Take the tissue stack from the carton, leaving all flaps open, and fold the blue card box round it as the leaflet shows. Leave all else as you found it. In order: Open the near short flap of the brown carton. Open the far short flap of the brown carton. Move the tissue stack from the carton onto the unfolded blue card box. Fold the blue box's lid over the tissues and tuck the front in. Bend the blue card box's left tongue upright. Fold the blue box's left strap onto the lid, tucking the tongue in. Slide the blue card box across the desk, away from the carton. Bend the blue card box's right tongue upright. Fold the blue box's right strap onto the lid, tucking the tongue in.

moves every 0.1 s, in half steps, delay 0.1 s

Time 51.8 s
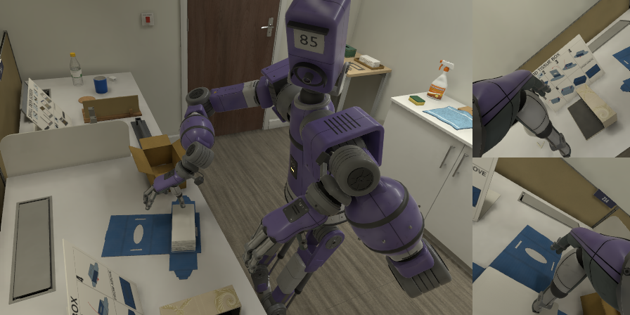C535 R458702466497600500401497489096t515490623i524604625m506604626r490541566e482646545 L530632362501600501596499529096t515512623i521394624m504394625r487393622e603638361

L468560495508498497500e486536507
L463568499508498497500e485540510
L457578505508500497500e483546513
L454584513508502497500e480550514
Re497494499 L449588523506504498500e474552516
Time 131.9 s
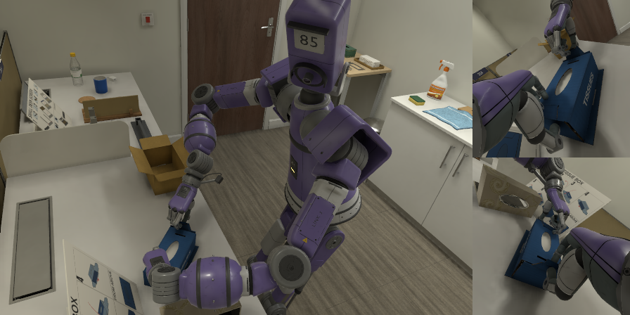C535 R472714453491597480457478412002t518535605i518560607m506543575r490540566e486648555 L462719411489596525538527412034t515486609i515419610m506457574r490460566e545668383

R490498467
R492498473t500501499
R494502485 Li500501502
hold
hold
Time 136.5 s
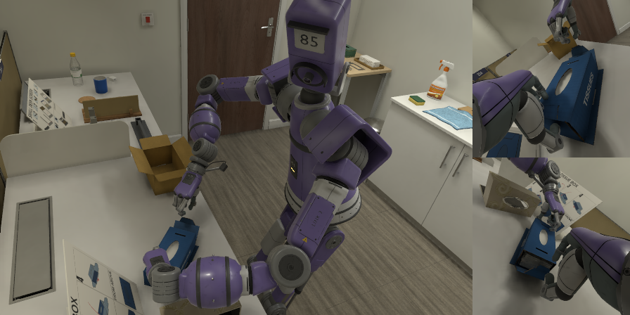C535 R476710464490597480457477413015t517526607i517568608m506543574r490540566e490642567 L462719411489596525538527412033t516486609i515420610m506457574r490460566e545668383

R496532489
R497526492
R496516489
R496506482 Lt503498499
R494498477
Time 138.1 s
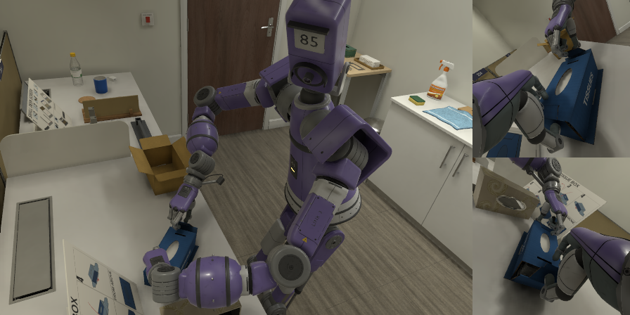C535 R473714455486596475453471417021t517522607i517572608m506543574r490540566e492654561 L462719411489596525538527411033t516486609i515420610m506457574r490460566e545668383

R514508531478524515500 Li501506501
R513520523478522517500
R509528514478518517500
R503528501482510515500 Lt503497499
R499522492487504511500
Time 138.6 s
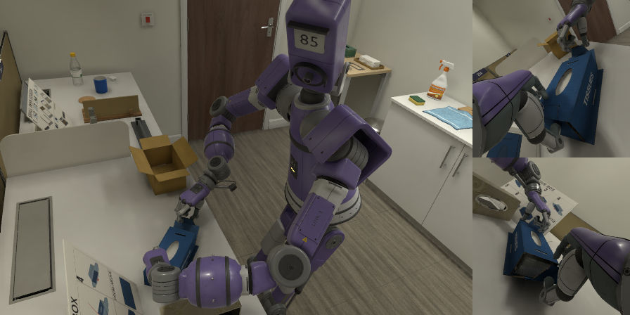C535 R476717460469587462444451433024t516520607i516574608m506543574r490540566e506666568 L462719411489596525538527412033t516486609i516420610m506457574r490460566e545668383

R496506484494496507500 Li500506500
R494496479501488502500
R490492472502480499500
R487492471500474500500
R487494471500474500500
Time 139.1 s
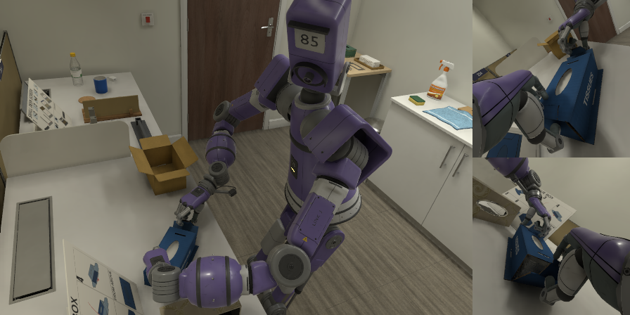C535 R475717456467584456450445433022t516521605i516574608m506543574r490540566e507668566 L462719412489596525538527411033t516486609i515420610m506457574r490460566e545668383

R488496473500478500500
R492494479500484500500
R495496487500490500500
R497498492
hold
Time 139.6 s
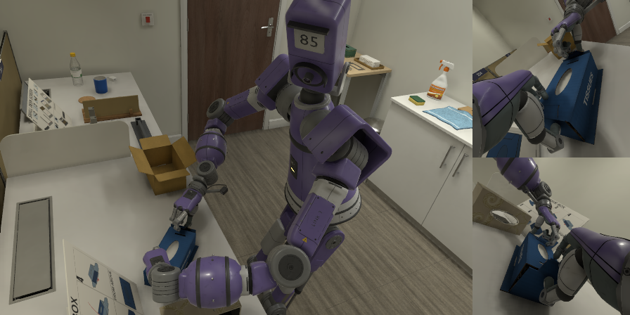C535 R473716450476584451463445425024t516520607i516574608m506543574r490540566e501665563 L462719411489596525538527411033t516486609i515420610m506457574r490460566e545668383

R499500498
hold
Rt500499500i500497500
R499502503504500499500i501491500
R500504504505500496500i502488500
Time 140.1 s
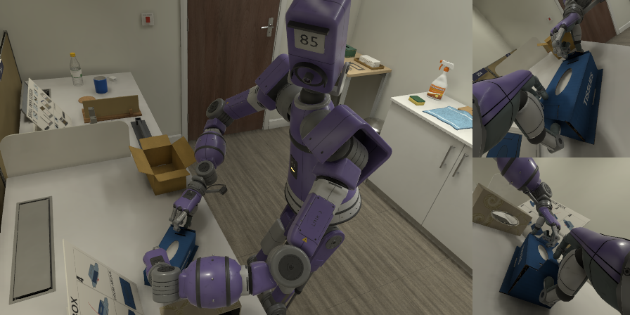C535 R473715450476584451463445425024t516519607i516574608m506543574r490540566e501665563 L462719411489596525538527411033t516486609i515420610m506457574r490460566e545668383

R500504504507500495500t500503499i500499499r500500499
R501504504509500497500t501511497i501496496m500500497r500500497
R500502504511500496500t502520494i502490492
R501500508514500493500t502523492i503483490m500500497r500500497e464458490
R502500510518500491500i503486493m500500497r500500497e461450487 Lt503496499
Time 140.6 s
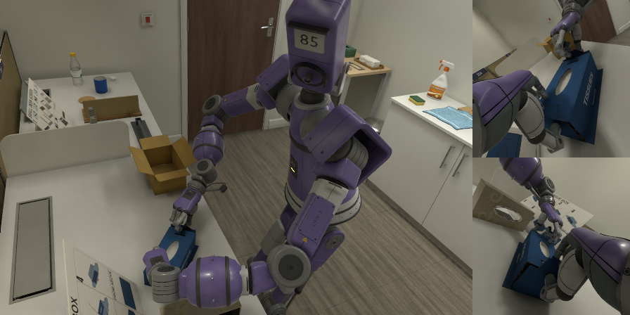C535 R473716451479588457462452421012t517526605i518564605m506544572r490540564e496660562 L462719412489596525538527411033t516486609i515420610m506457574r490460566e545668383

R502502510518500491500t502514496i502488496m500500497r500500497
R501502504511500494500t502508499i502491498m500500497r500500497
R501502502505500496500t502509497i502489496m500500497r500500497
Rt502511495i502486494m500500497
Rt501509496i499489495r500501497
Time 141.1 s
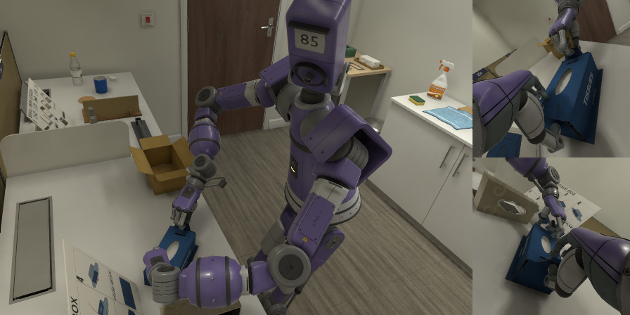C535 R474716454484593467459464416000t518541602i520555604m506544566r490540559e490651559 L462719411489596525538527411033t516486609i515420610m506457574r490460566e545668383

Rt502505498i501492497m500501498
Rt502502499i501495498m500501498
Rt501499500i500497499r500501499
Rt501498501i500499500m500501499
Rt501498502i500501501r500502499
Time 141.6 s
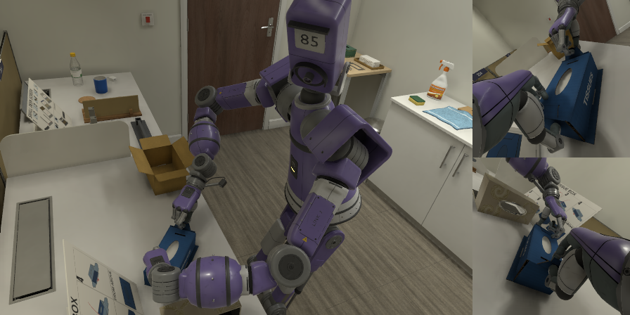C535 R474715454484593467459464416000t517540603i519554605m506545563r490541557e489651559 L462719411489596525538527411033t516486609i515420610m506457574r490460566e545668383

R497504499i500500501m500500501r500501501
Ri500500502m500499503r500500502
Rt500500501i500500501m500499504r500499503
Rm500499504r500499503
Rm500499504r500499503
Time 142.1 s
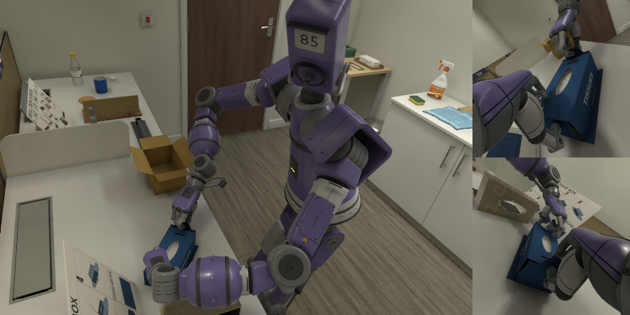C535 R474716454484593467459464416000t518537605i519554607m506544565r490542558e490651559 L462719411489596525538527411033t516486609i515420610m506457574r490460566e545668383

Ri500500501m500500504r500499503
Rt500500501r500499503
Rm500500503
Rr500500502
Rm500500502
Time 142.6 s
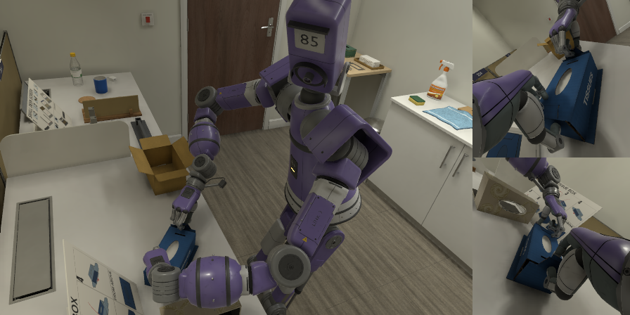C535 R474716454484593467459464416000t518537606i519555608m506544570r490541562e490651559 L462719411489596525538527411033t516486609i515420610m506457574r490460566e545668383

Rm500500502
Rr500499501 Lt502496499
hold
Li500507501
hold
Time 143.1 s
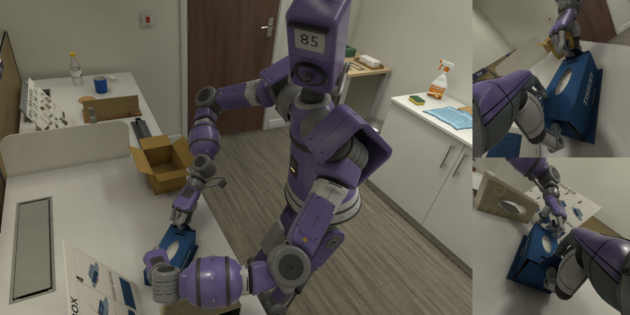C535 R474716454484593467459464416000t518537606i519556608m506543572r490540564e490651559 L462719412489596525538527412033t516486609i515420610m506457574r490460566e545668383

hold
Ri500501500
Rt500499500 Li501507500
Rt500498500i500502500
Rt500497500i500503500
Rt500495502i499504500
Rt500491500i499509499m500500501r500500501
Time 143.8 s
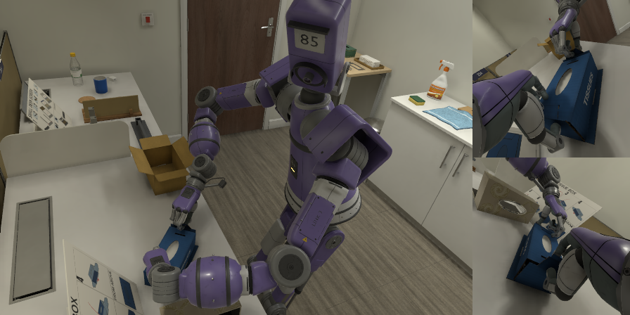C535 R474716454484593467459464416001t518535606i519558609m506543572r490540564e490651559 L462719412489596525538527412033t517486609i515420610m506457574r490460566e545668383

Rt499487500i498513499m500500502
Ri498513499
Rt499493500m500500502r500500501 Lt502495498
hold
Rm500500502
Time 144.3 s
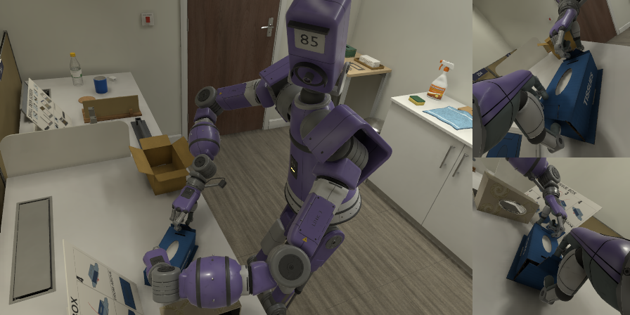C535 R474716454484593467459464416022t517521607i516574607m506543574r490540566e490651559 L462719412489596525538527412033t517486609i516420610m506457574r490460566e545668383

hold
Li500507500
R499500498498500501500
Rm499501500
R499502498498500501500m499501499 Lt501496499
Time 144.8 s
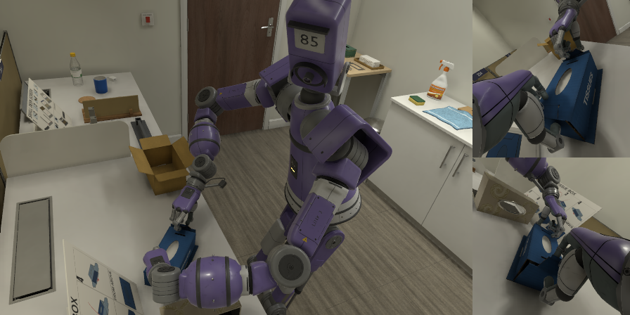C535 R474716453484593467459463417023t517520607i516574607m506543576r490540566e490652559 L462719411489596525538527412033t517486608i515420609m506457574r490460566e545668383

R497502499496500501500
R497500499494500502500
R497500499494500502500
R499500496493500505500m500499500
R498500494491500505500
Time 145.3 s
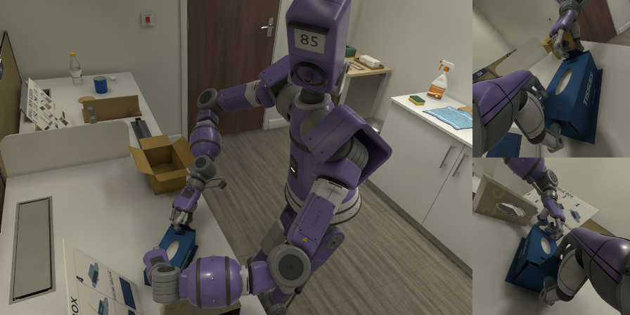C535 R474716453482591463460459418024t517520607i516574607m505544574r490540566e492654560 L462719412489596525538527412033t516486609i515420609m506457574r490460566e545668383

R497500492489500504500m501499500
R495500493487500505500
R497500492488500507500
R498500494489500506500
R499500496492500503500
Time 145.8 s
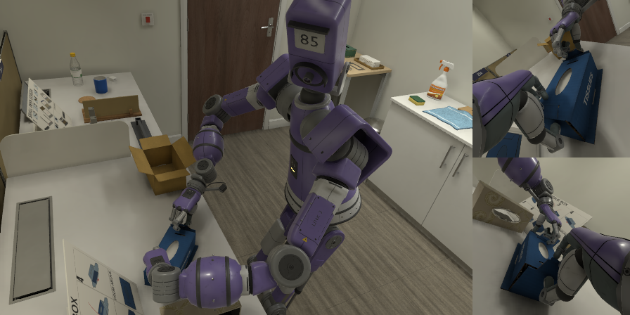C535 R473715451477585453463448423024t517520607i516574607m506543574r490540566e499662562 L462719412489596525538527412033t516486609i515420609m506457574r490460566e545668383

R497500499
hold
hold
R500500500498502501500m500501500
R500500500495506504500
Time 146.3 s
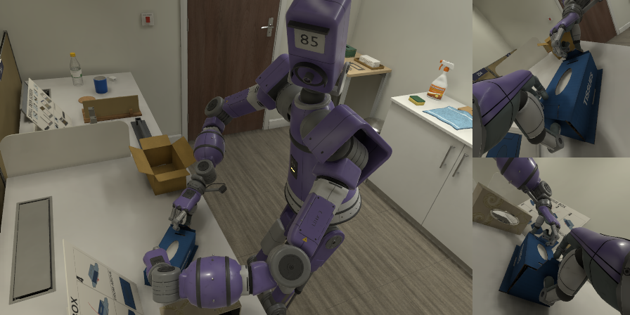C535 R472715451476584451463446425024t517520607i516574607m506543574r490540566e500663563 L462719412489596525538527412033t516486608i515420609m506457574r490460566e545668383

R501500502491512505500 Li500506500
R501498502488516507500
R501498502486516507500
R501498504488516509500e537532501
R501500504490514508500
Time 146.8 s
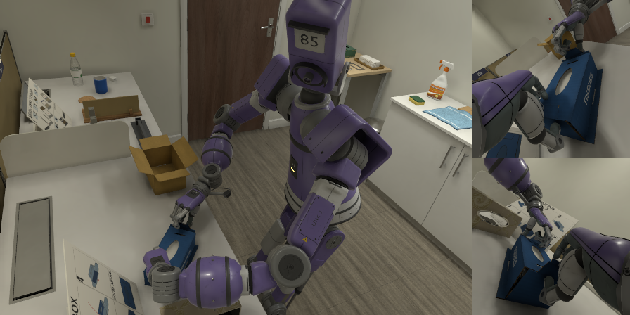C535 R472714451466578447458437435024t516520607i516574607m506544574r490540566e508671564 L462719412489596525538527412033t516486608i515420609m506457574r490460566e545668383

R500500500493510505500m500499500
R498500501496504501500
hold
Lt501496500
Rt500503499i500497500
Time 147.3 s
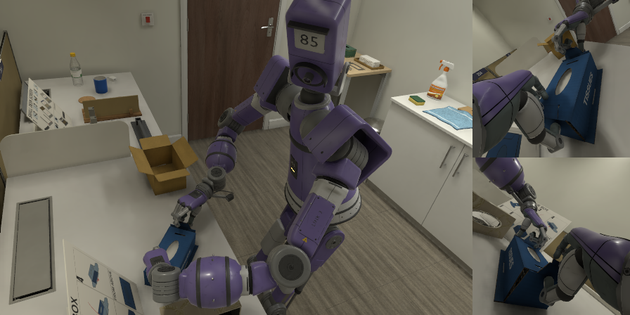C535 R472714451461574446456433440024t516520607i516574607m506543574r490540566e513675564 L462719412489596525538527412033t516486608i515420609m506457574r490460566e545668383

R500500504505504496500t501509499i501492500
R500498511510508492500t501512500i501488501 Li500506501
R500498517513508489500t501509500i501490500
R501500519519510487500t500497500i500502499
R501502521520510484500t500500499i500499498m500500497r500500498
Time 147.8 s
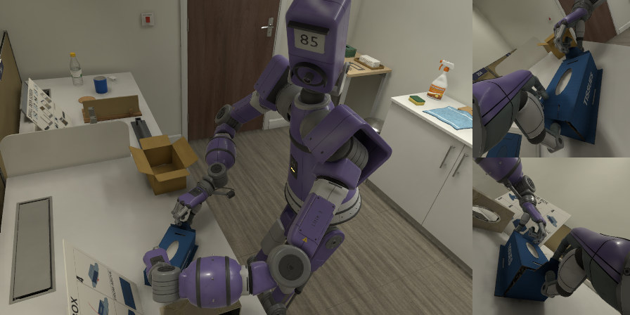C535 R473714455463581454449441438007t517530606i518563608m506543574r490540566e510672565 L462719412489596525538527412033t516486609i515420610m506457574r490460566e545668383

R504504522521508482500t500502498i500497498r500500497
R506506523519506482500t500506498i501494498m500500497r500500497
R506508523520506484500t501505498i501494498m500500497r500500497
R503510520518504485500t501505499i501495499m500500497r500500497
R502510518514504486500t500498502i499501503m500500504r500500504 Lt502496499
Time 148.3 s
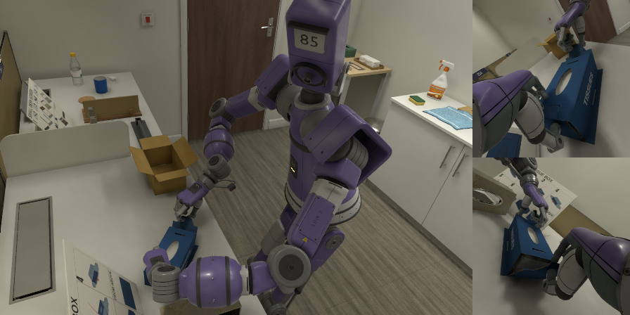C535 R475716461473592472437461433003t518533604i519559605m507543570r490540562e504665566 L462719412489596525538527412033t516486609i515420610m506457574r490460566e545668383

R502510516511504490500t500497502i500502503r500500504
R503510514511500490500t500501500i500499500m500501503r500500503
R502512516511500490500t500501501i500501500m500501502r500500501
R502516518511500490500r500500501
R504522522509500490500 Li500505500
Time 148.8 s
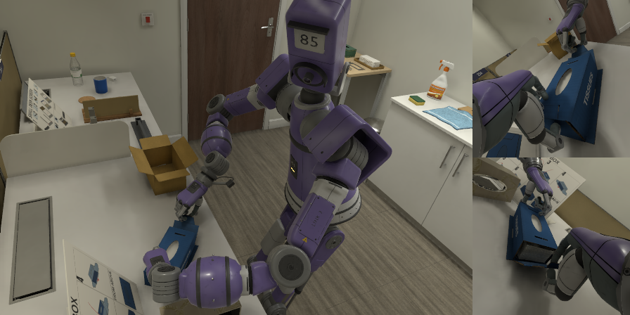C535 R476719467484597483432477430003t518533606i518560607m507544574r490540566e501661566 L462719412489596525538527412033t516486609i515420610m506457574r490460566e545668383

R503526525509500490500
R505532524513500489500m499500500e492488503
R504534522513500489500e490490497
R504534518511500490500
R504532516511500490500
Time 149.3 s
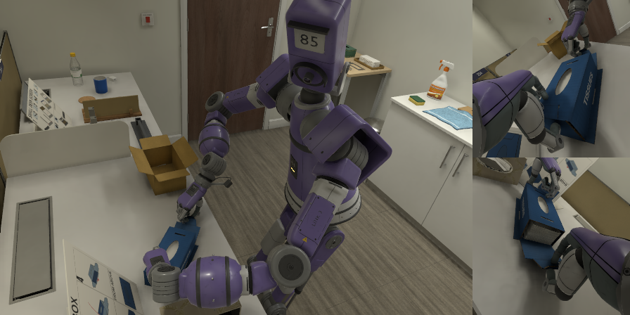C535 R478727473493599493431489429004t518533607i518561607m506544574r490540566e500659567 L462719412489596525538527412033t516486609i515420609m506457574r490460566e545668383

R502524510511500490500
R500516504509500490500
R500508500506500493500
Li500505501
hold
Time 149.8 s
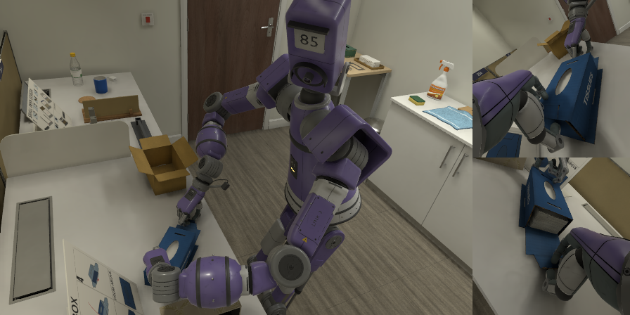C535 R479732475500600500431500428004t518533607i518561607m506544574r490540566e498659565 L462719412489596525538527412033t516486609i515420609m506457574r490460566e545668383

Lt501497500
hold
R498502494503500497500
R497502492508500493500
R497502491
R497502492
R498502494 Lt501497499
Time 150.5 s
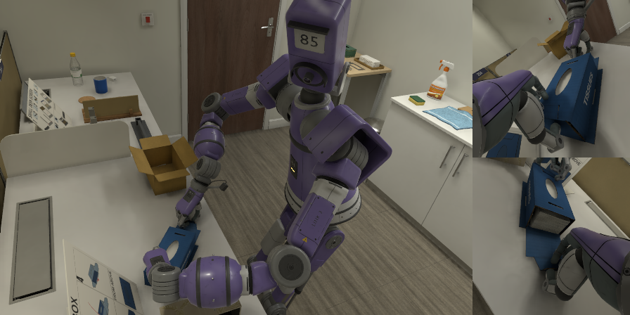C535 R478732474503600504431505428004t518533607i518561607m506544574r490540566e496659562 L462719412489596525538527412033t516486609i515420610m506457574r490460566e545668383

R497500492496500501500
R497500491495500504500t500501499
R496502489494500507500
R495502487489500510500
R498506490486500514500t501502498
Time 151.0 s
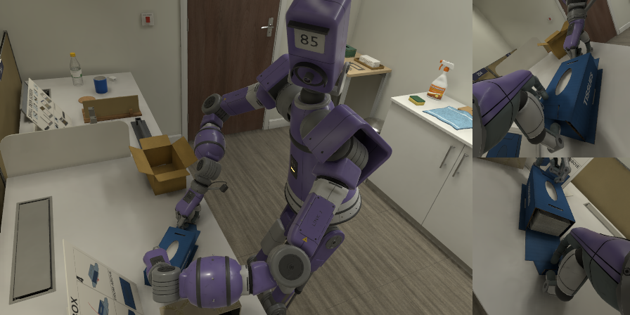C535 R478732472501600501431501428006t517532607i518561607m506544574r490540566e497660562 L462719412489596525538527412033t516486609i515420610m506457574r490460566e545668383

R499508496489500510500t501502499
R500508500494500507500
hold
hold
R498500501501500497500
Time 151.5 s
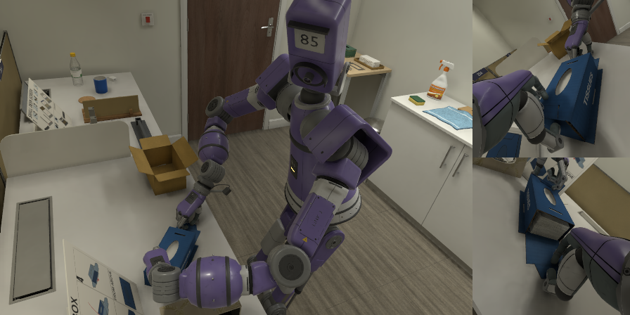C535 R477733471493599493431490428003t518534605i518561607m506544574r490540566e500663564 L462719412489596525538527412033t516486609i515420610m506457574r490460566e545668383

R499494503t501500501
R501492508501500497500
R502492512t500499501
R503494514500500500500t500499501
R502496512499500503500t500499501 Lt501498499
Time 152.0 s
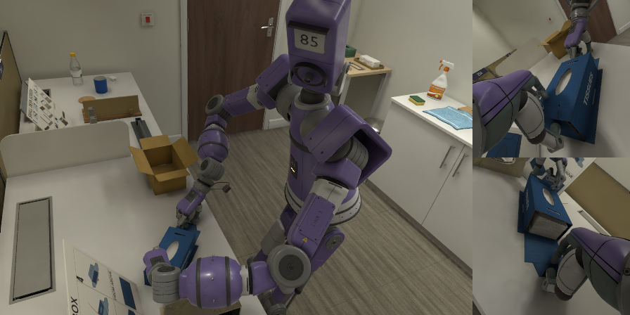C535 R478731472494600494431492428003t518534606i518561607m506544574r490540566e500662565 L462719412489596525538527412033t516486609i515420610m506457574r490460566e545668383

R501500508t500499501
R501502502498500501500t499499501
hold
R500502500t499499501
hold
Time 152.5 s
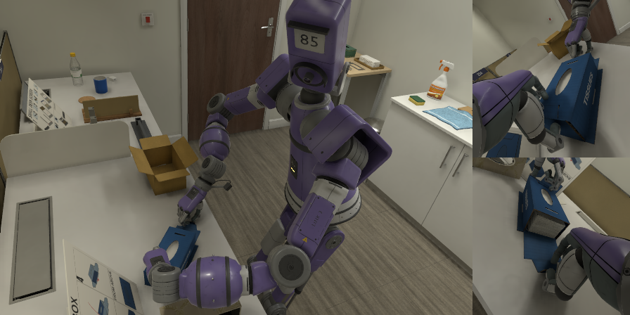C535 R478731474493599492431490428004t518533606i518561607m506544574r490540566e501661567 L462719412489596525538527412033t516486609i515420610m506457574r490460566e545668383

Rt500498501
hold
Li500504501
hold
hold
